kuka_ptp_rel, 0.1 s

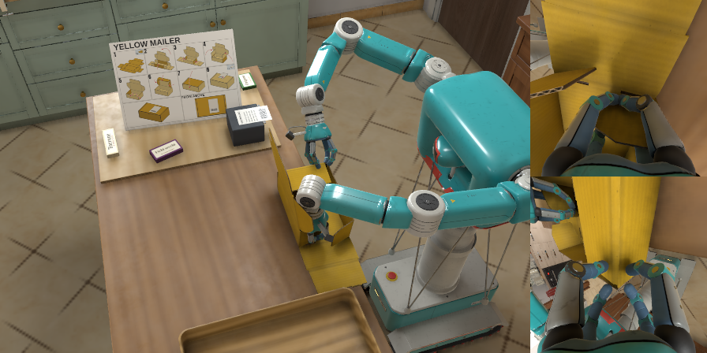R joints 100 65 -91 99 -43 49 -7, 494 -116 78, 1 66 -75, -72 -51 -47, 34, tips 0 -28 123, 22 0 121, 0 20 121, -22 0 121. L joints 98 21 -74 37 -82 96 91, 597 106 23, -11 -3 -99, 57 82 -9, 0, tips 0 6 122, 7 0 123, 0 -8 122, -8 0 122. Torso joints 325. Base. Camera 986 1001 1329, -18 -66 -73, -96 28 -2

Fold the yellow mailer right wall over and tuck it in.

R: PTP_REL {A1 -0.40, A2 -1.29, A3 0.28, A4 -2.69, A5 2.06, A6 3.18, A7 0.17}
R: GRIP(19.1)
L: GRIP(0.0)
